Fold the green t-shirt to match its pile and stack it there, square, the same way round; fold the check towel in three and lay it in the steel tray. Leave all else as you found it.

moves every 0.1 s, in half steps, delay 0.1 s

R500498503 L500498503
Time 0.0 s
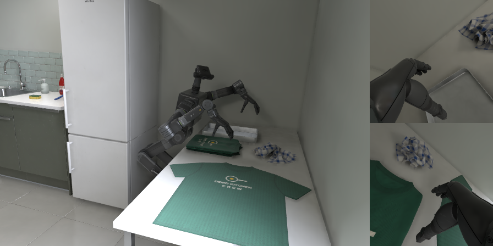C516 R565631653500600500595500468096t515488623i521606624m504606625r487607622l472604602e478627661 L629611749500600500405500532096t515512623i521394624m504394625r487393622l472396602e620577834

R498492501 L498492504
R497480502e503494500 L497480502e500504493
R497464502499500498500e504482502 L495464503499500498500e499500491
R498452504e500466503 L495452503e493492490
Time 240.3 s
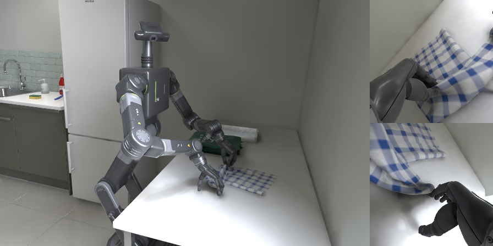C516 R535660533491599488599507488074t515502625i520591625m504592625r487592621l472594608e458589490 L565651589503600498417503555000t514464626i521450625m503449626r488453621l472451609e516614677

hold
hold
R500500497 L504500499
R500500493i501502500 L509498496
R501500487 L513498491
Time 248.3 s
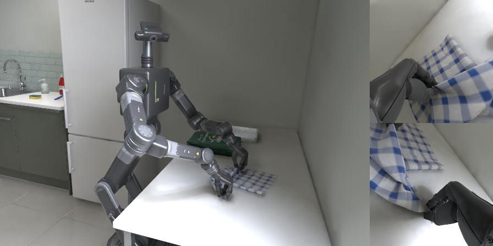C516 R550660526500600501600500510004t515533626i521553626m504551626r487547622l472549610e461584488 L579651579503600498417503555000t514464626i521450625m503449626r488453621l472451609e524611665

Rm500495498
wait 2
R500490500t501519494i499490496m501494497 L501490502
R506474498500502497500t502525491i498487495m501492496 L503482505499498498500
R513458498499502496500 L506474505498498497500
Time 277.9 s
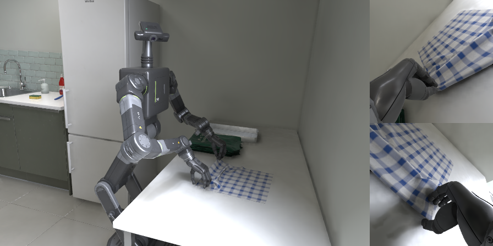C516 R526660551501600500596500472043t515517624i521576625m504575625r487577622l472578610e458594494 L557652616513599492416516551000t514460625i520450625m504452626r487453622l472451610e500611706

Rt500504500i500497500m500498501r500497500l501498500
Rt500506500i500495500m500496501r500495500l501496500
Ri500495500m500496500r500495500
Rt500505500i500495500m500495500r500495500l500496500
Rt500504500i500495500m500495500r500495500l500496500
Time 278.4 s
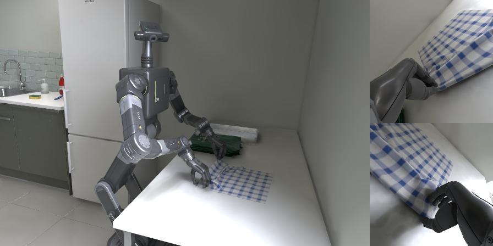C516 R526660551501600500596499472035t515522625i521572625m504572625r487572622l473575610e458594494 L557652616513599492416516551000t514460625i520450625m504452626r487453622l472451610e500611706

Rt500504500i500495500r500495500l500496500
Rt500504500i500494500m500496501r500495500l500496500
Rt500505500i500494500m500496501r500495500l500495500
Rt500505500i500494500m500495500r500495500l500495500
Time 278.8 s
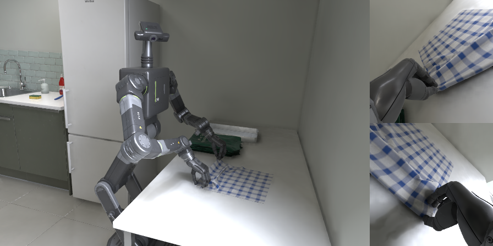C516 R526660551501600500596499472026t515526625i521568626m504567625r487566622l473570610e458594494 L557652616513599492416516551000t514460625i520450625m504452626r487453622l472451610e500611706

Rt500505500i500494500m500495500r500495500l500494500
Rt500506500i500493500m500495500r500495500l500494500
R497506500500500503500t499507499i500493499m500495500r500495500l500494500
Rt499507499i500492499m500495500r500495500l500494500
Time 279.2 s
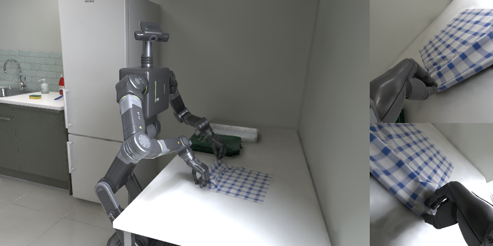C516 R526660551501600501596499472016t516530625i521563626m504561625r487560622l472563610e458594494 L557652616513599492416516551000t514460625i520450625m504452626r487453622l472451610e500611706

Rt500507499i500497499m500495500r500495500l500494500
Rt500506499m500495500r500494500l500494500
Rt500506500m500495500r500494500l500494500
Rt500506500m500495500r500494500l500494500
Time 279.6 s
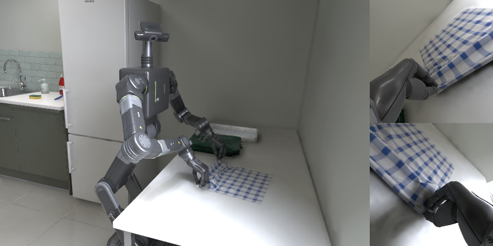C516 R526660551500600500596500472006t515536625i521559626m504555625r487554622l472556610e458594494 L557652616513599492416516551000t514460625i520450625m504452626r487453622l472451610e500611706

Rt500506500i500499500m500497500r500495500l500495499
Rt500505499i500498500m500499500r500500499l501500499
Rt501510497i500495499m500497499r500500499l501501500
Rt501511496i500494498r500501500l500501500
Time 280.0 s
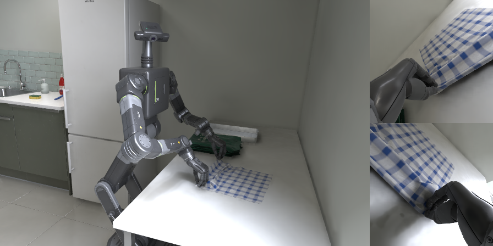C516 R526660552500600500596500472003t515538626i521559626m504553626r487548622l472550609e458594494 L557652616513599492416516551000t514460625i520450625m504452626r487453622l472451610e500611706

hold
hold
hold
hold
R497504500t500510497i500496499m501497499
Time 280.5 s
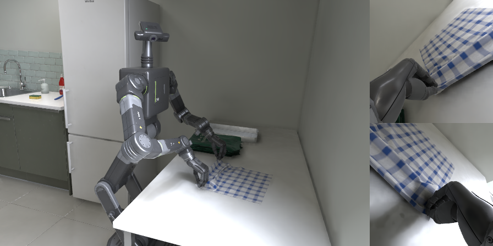C516 R526660551500600500596500472000t516544623i521555625m504552625r487549622l472551609e458594494 L557652616513599492416516551000t514460625i520450625m504452626r487453622l472451610e500611706

R497500500t501515495i499493498m501495498
R496494501500500500500t501514494
R496488498499500498500t501512495i499492497r500499500
R497482500m500495498l500499500
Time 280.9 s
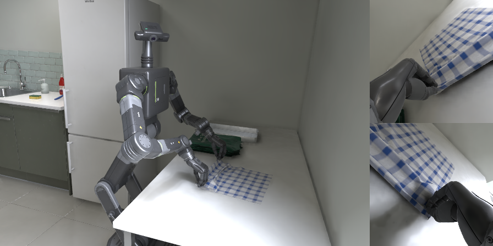C516 R525660552500600500596500472000t515548622i521556625m504550625r487549622l472551609e458594494 L557652616513599492416516551000t514460625i520450625m504452626r487453622l472451610e500611706

R498480501499500496500
R498480501t502511495
R497482500
R498484501499500498500
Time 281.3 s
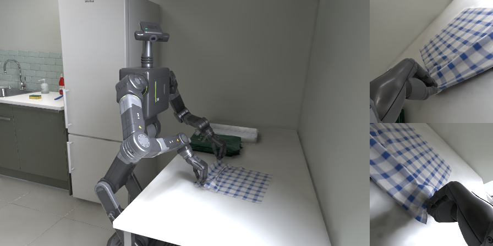C516 R525657552502600500596498472000t515548622i521556625m504549625r487548622l472550609e457594493 L557652616513599492416516551000t514460625i520450625m504452626r487453622l472451610e500611706

hold
R500496500r500503500l500503500
hold
Rt502508497i500492497m500498498
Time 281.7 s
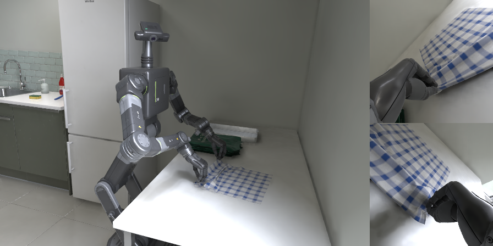C516 R525655552503600499596497472000t515548622i521556625m504549625r487549622l472551609e457593493 L557652616513599492416516551000t514460625i520450625m504452626r487453622l472451610e500611706

Rt500498500i500498499m500500499
Rt500495501i500501500m500503501r500503500l500503501
R498498501t500483502i500510501m499510501r500509501l498511502
R500496503t499471502i501519501m499521502r500520501l499520502
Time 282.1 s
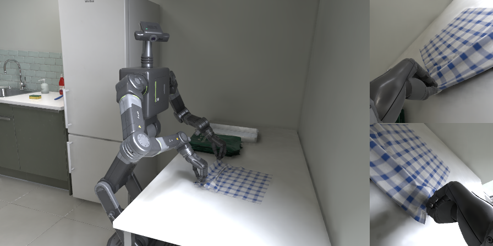C516 R525655552503600499596497472000t515547623i521557625m504550625r487551622l472553609e457593493 L557652616513599492416516551000t514460625i520450625m504452626r487453622l472451610e500611706

R500496503500502500500t499471501i500520500m500522501r500523500l500521500
R500496503i500515499m501515499r501516499
R500498503500502500500i499507499m501512499r500510499l502509499
R498498504500502500500t501498500i500502499r500505500l501506499
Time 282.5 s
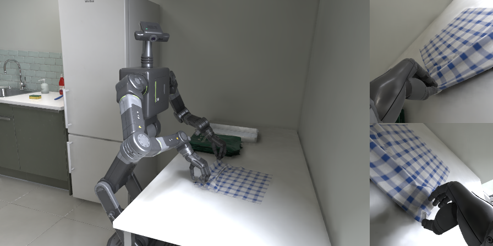C516 R525654552503600499596497471045t514516624i521579626m504573625r488575622l471576610e457593493 L557652616513599492416516551000t514460625i520450625m504452626r487453622l472451610e500611706

R499500506
R499502506500502500500m500501500r500502500e507500503
R501504504500504500500
R500504503
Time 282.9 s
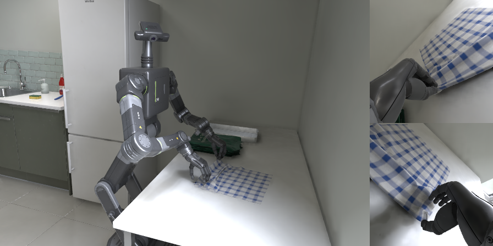C516 R524654553503600499595497470050t515515624i521579625m504579625r487580622l472581609e458594494 L557652616513599492416516551000t514460625i520450625m504452626r487453622l472451610e500611706

R498506504
R498510504500502500500
R498512504
R498514504500504500500
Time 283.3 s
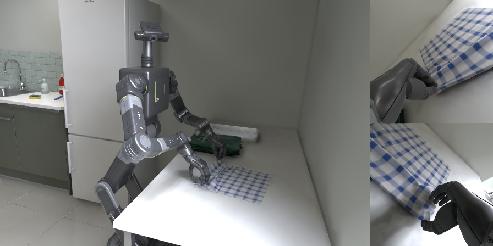C516 R524656554503600499595497468050t515515624i521579625m504579625r487580622l472581609e458595495 L557652616513599492416516551000t514460625i520450625m504452626r487453622l472451610e500611706

R498516504
R500516503
R500514503500502500500
R500512503
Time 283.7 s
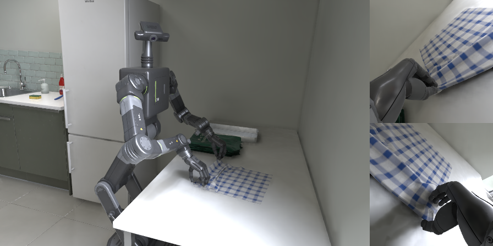C516 R524659554503600499594497466050t515515624i521579625m504579625r487580622l472581609e458597496 L557652616513599492416516551000t514460625i520450625m504452626r487453622l472451610e500611706

R500510503
R498506501
R498506501
hold
hold
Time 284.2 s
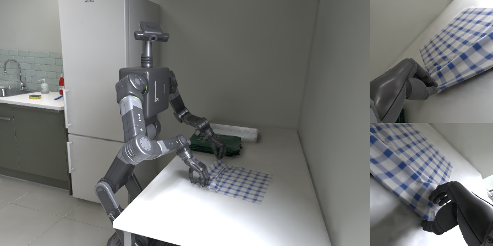C516 R524660555503600499594497466049t514515624i521579625m504579625r487580622l472581609e458598497 L557652616513599492416516551000t514460625i520450625m504452626r487453622l472451610e500610706

Rt501505500i500496500m500495500r500495500l500496500
hold
R498506501499500498500i500495500m500495500r500495500l500496500
Rt501505500i500496500m500495500r500495500l500496500
R499506498i500496500m500495500r500495500l500496500
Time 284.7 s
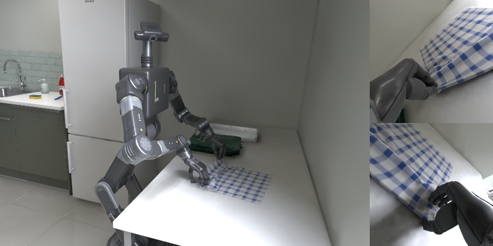C516 R524660555503600499594497466043t514516624i521575625m504574625r487575622l472577609e458598497 L557652616514599492416516551000t514460625i520450625m504452626r487453622l472451610e500611706

R500506497499500496500t501505500i500496500m500495500r500495500l500496500
Rm500495500r500495500l500495500
Rt501506500i500497500m500495500r500494500l500495500
R500506497498502497500i500497500m500495500r500494500l500495500
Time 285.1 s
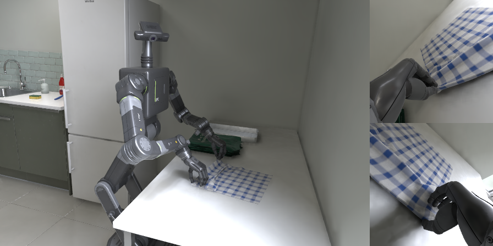C516 R524660555505600499594495466038t514517624i521570625m504569625r487569622l472572609e458598497 L557652616514599492416516551000t514460625i520450625m504452626r487453622l472451610e500611706

Rt501506500i500497500m500495500r500494500l500495500
Rt501507500i500497500m500495500r500494500l501494500
R500506497498500497500t501507500i500497501m500495500r500494500l501494500
Rt501507500i500497501m500495500r500494500l500494500
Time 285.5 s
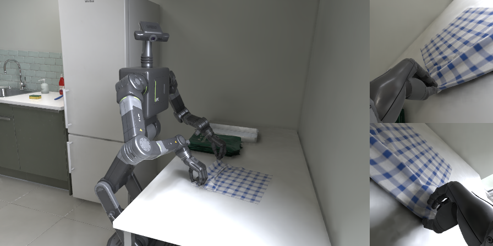C516 R524660555506600499594494465030t514520625i521567625m504562625r487561622l472565609e457598497 L557652616514599492416516551000t514460625i520450625m504452626r487453622l472451610e500611706

R500506497498500497500t501508500i500496500m500495500r500494500l500495500
Rt501508500i500494500m500495500r500494500l500494500
R500508497498500497500t501508500i500494500m500495500r500494500l500494500
Rt500509499i500494500m500495500r500494500l500494500
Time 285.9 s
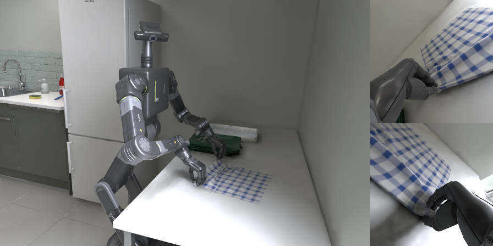C516 R524660555507600498594493465019t515525625i521561626m504556625r487553622l472557610e457599497 L557652616514599492416516551000t514460625i520450625m504452626r487453622l472451610e500611706

R500508497498500497500t500509499i500493500m500495500r500495499l500494500
Rt500509500i500494500m500494500l500494500
Rt500507500i500493500m500494500
Rt500508500i500493499r500499500
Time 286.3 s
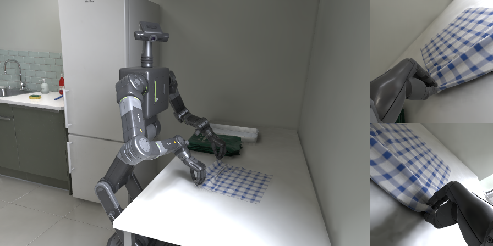C516 R524660555509600497593491466005t515532625i521554626m504551626r487548621l472550610e457599498 L557652616514599492416516551000t514460625i520450625m504452626r487453622l472451610e500611706

Rt500508499i500493498
Rt501511497i499495498m501496498
Rt501516495i499493497m501495497
Rt501519495i499493498m501494498
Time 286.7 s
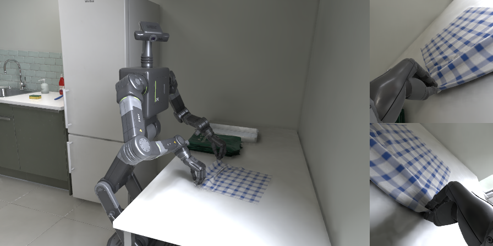C516 R524660555509600497593490466002t515532626i521549625m504549626r487547621l472549610e457599498 L557652616514599492416516551000t514460625i520450625m504452626r487453622l472451610e500611706

Rt502523493i499492497m501493497
Rt502525492i499490496m501492497
R496506498t502525491 L500498500
R496498498m500492496 L498494501
R498490497 L494490502
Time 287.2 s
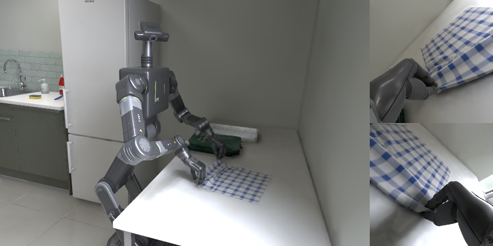C516 R524660555509600497593490466001t516534626i523550626m504550627r487547622l472549610e457599498 L557652616514599492416516551000t514460625i520450625m504452626r487453622l472451610e500610706

R498480497500498500500 L493486500500498500500
R500472497e502486486 L491482501
R499466498502496499500e506484488 L491480501
R502462499e506484488 L492478503
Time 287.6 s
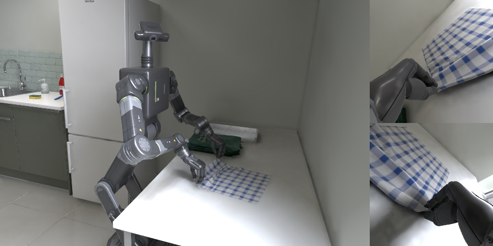C516 R524657555509600497594491466001t516534626i523550626m503550627r487547622l472549610e457598496 L556650617514599492415516551000t514460625i520450625m504452626r487453622l472451610e500610707

R500458500500496500500e505484489 L494476502501498502500
R500454497499496498500e505482489 L497470500
R502450496499496498500 L499468498
R502446496499496498500 L500464497
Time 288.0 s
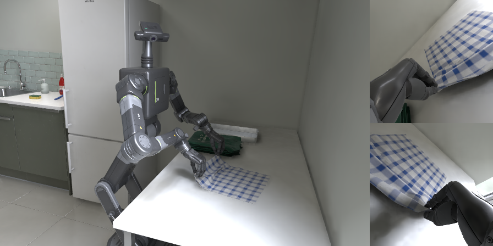C516 R524649554510599497594490469001t516534626i523550626m503550627r487547622l472549610e458594494 L555645617513599492415515550000t514460625i520450625m504452626r487453622l472451610e501610707

R503440498499494498500 L500460497
R502440496499494498500 L500456497
R505438494500494497500 L500454497
R507440495500494497500e510472486 L502454496
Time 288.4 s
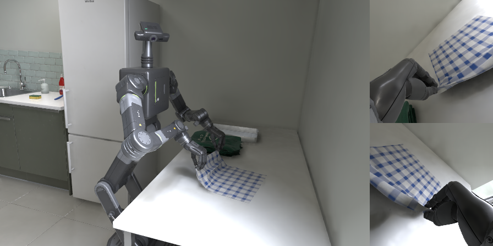C516 R524638554511599497595488472001t516534626i523550626m503550627r487547622l472549610e459590491 L555638617513599493415515550000t514460625i520450625m504452626r487453622l472451610e503609706

R508442494498496497500e514470485 L503456493
R510448493499496498500 L505458494
R513452493499496498500 L508460494
R516456491 L511462492
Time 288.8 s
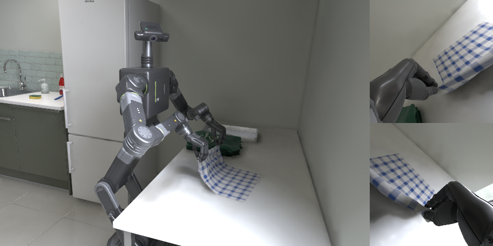C516 R526626552513599497596486475001t516534626i523550626m503550627r487547622l472549610e461585489 L555629616513599493415515550000t514460625i520450625m504452626r487453622l472451610e507608704

R517460490499498498500 L516464491e530492486
R519464489500496497500 L519466489
R519466489 L520470490
R517470490 L517472490
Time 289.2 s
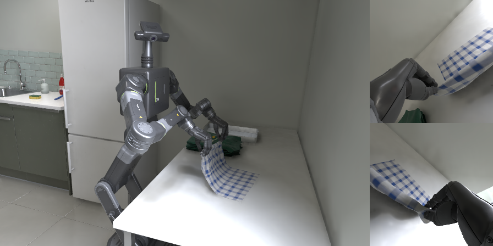C516 R529619551514599497596485478001t516534626i523550626m503550627r487547622l472549610e462581487 L558622614513599493415515550000t514460625i520450625m504452626r487453622l472451610e513607701

R516474491500498500500 L516476491
R511482495 L513482493
R506490498 L506490498
hold
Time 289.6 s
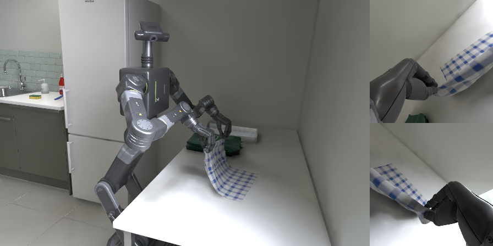C516 R533614549515599497597485479001t516534626i523550626m503550627r487547622l472549610e463578486 L561618612513599493415515550000t514460625i520450625m504452626r487453622l472451610e517606698

hold
hold
hold
hold
hold
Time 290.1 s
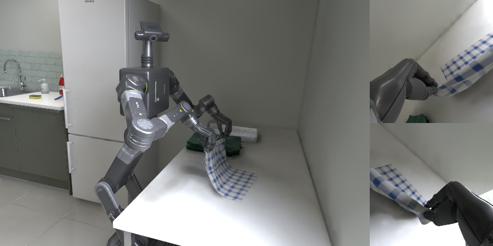C516 R533614549515599497597485479001t516534626i523550626m503550627r487547622l472549610e463578486 L562617612513599493415515550000t514460625i520450625m504452626r487453622l472451610e517606698

R503486498500500497500 L504484499499500498500
R509472496499500496500 L509468496498500497500
R514458492499498496500 L514452492497500495500
R517454490499498496500 L516448491497498495500
R519450489498498494500 L517446490497498495500
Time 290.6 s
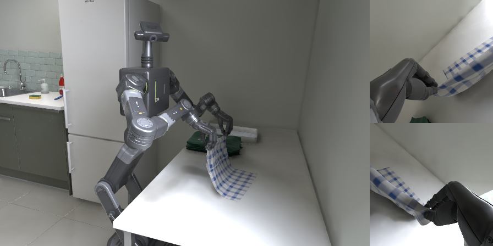C516 R534609548517599497596483479001t516534626i523550626m503550627r487547622l472549610e464576486 L563613611515599491415517550000t514460625i520450625m504452626r487453622l472451610e520605696

R520446486498498494500 L518442487497500495500
R523442484498498494500e506466488 L518438484498500494500
R523440481498496494500 L517436483498500494500
R525438477500496493500 L519434482497498495500
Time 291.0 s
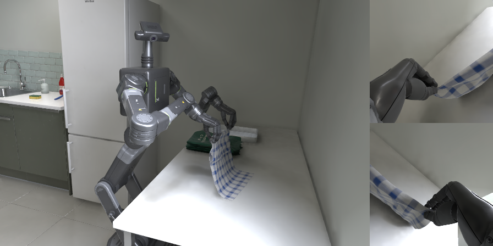C516 R539599545520598496596479481001t516534626i523550626m503550627r487547622l472549610e465571484 L567602608518598489415521549000t514461625i520450625m504452626r487453622l472451610e526602691

R524438475499496491500 L520432480495498493500
R526438474499498491500 L521432478495498493500
R527438473497498492500 L519432474497498492500
R530436469500496493500 L519432472497498492500
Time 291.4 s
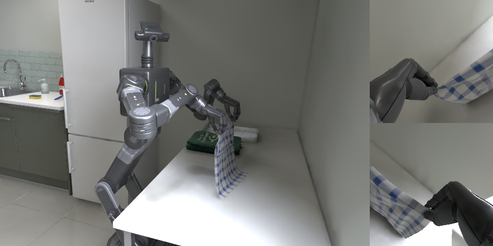C516 R544587540525597496595474483001t516534626i523550626m503550627r487547622l472549610e465565482 L571589604522597487416526547000t514461625i520450625m504452626r487453622l472451610e534598683

R530436463500494493500 L518432470497498492500
R531436458500494493500 L516432467495498493500
R532436455499494491500 L510434463495498493500
R533438450499494491500 L509436457495496493500e532456448
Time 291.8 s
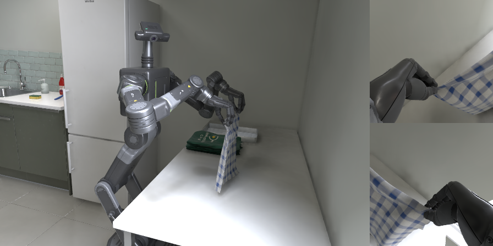C516 R551575533530595496594470487001t516534626i523550626m503551627r487547622l472549610e463560481 L576576598527595485416530546000t514461625i520450625m504452626r487453622l472451610e541591673

R533438447499494491500 L507438455497496492500
R533442442498496494500 L508440453498496494500
R534446441498496494500 L507446451497496495500
R534452441500494493500e496480498 L506452449497496495500
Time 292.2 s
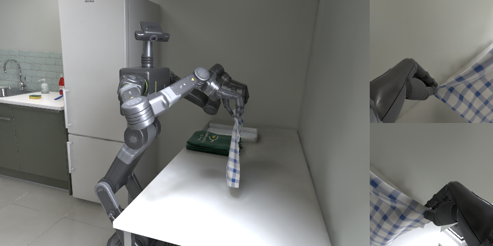C516 R558564522535594497593465491001t516534626i523550626m503551627r487547622l472549610e461556479 L578564588531594484417535543000t514461625i520450625m504452626r487453622l472451610e547583662

R533456442500494493500 L506458449497496495500e516454457
R531460443499494496500 L506460449497498495500e520440473
R531462443499496496500 L506464449497498495500e522430482
R531464443499496496500 L504464448497496495500e520424483
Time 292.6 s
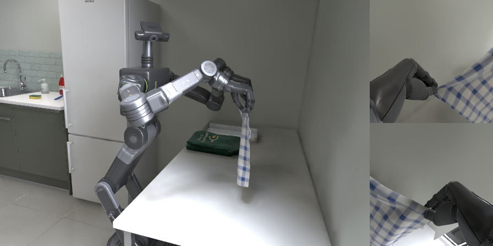C516 R565555510538593498592462494001t516534626i523550626m503551627r487547622l472549610e461553479 L579555578534593484417538540000t514461625i520450625m504452626r487453622l472451610e550573653

R528468443499496496500 L503468446e515426480
R527470441499494496500 L502470444498496497500e509430471
R526472440499494496500 L502472444498498497500e504438468
R525474443499496496500 L500476446498498497500e499448464
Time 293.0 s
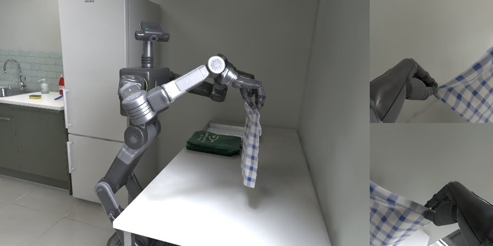C516 R571549498540592499592460497001t516534626i523550626m503551627r487547622l472549610e463551479 L581549566537592483417540538000t514461625i520450625m504452626r487453622l472451610e553559649

R524476444499496496500 L500476448498498497500e494458457
R523480449 L500480451498496497500e491468457
R520484452500496497500 L499484454e488478452
R517484456 L499486457498498497500
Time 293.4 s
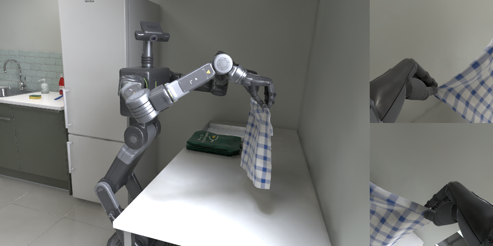C516 R576545486542591501591458500001t516534626i523550626m503551627r487547622l472549610e466550480 L581545555539591483417542536000t514461625i520450625m504452626r487453622l472451610e552550642

R516486457499498498500 L498486460
R513490463499498498500 L499490464499498498500
R512492469499498498500 L498492470e490476468
R507494483499498498500 L499494481e494480485
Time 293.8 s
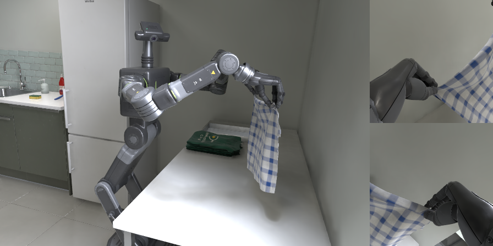C516 R580543477543590502590457502001t516534626i523550626m503551627r487547622l472549610e470548482 L581543546540590483417543534000t514461625i520450625m504452626r487453622l472451610e550547634

L499496496
L498496504499500498500
hold
hold
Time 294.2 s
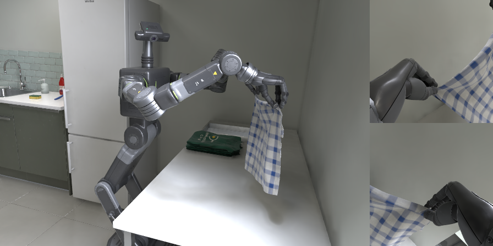C516 R581543474543590502590456503001t516534626i523550626m503551627r487547622l472549610e472548482 L581543543540590483417543534000t514461625i520450625m504452626r487453622l472451610e549544632

hold
hold
R496496505 L496496505
hold
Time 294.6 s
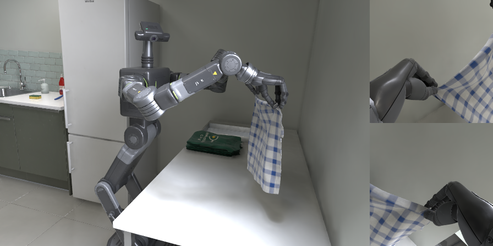C516 R581543474543590502590456503001t516534626i523550626m503551627r487547622l472549610e472548482 L581543544541590483417544534000t514461625i520450625m504452626r487453622l472451610e549545632

hold
hold
hold
R500496503
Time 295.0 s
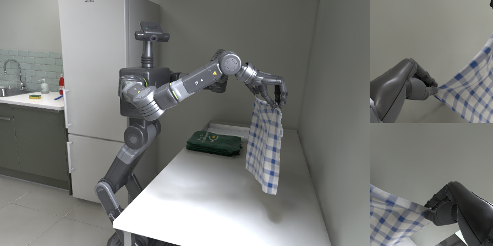C516 R581543474543590502590457503001t516534626i523550626m503551627r487547622l472549610e471548482 L581542544541590483417544534000t514461625i520450625m504452626r487453622l472451610e549545632

hold
hold
hold
hold
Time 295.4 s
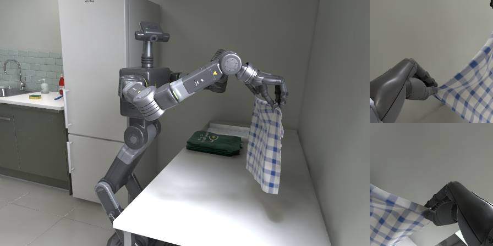C516 R581542474543590502590457503001t516534626i523550626m503551627r487547622l472549610e472548482 L581542544541590483417544534000t514461625i520450625m504452626r487453622l472451610e549545632

hold
hold
hold
B501502503
B502505510
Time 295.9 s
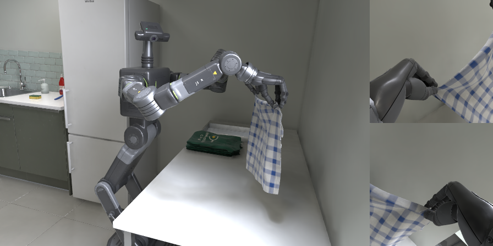C516 R581542474543590502590457503001t516534626i523550626m503551627r487547622l472549610e472548482 L581542544541590483417544534000t514461625i520450625m504452626r487453622l472451610e549545632

B504509519
B506513527
B509517536
B510520543
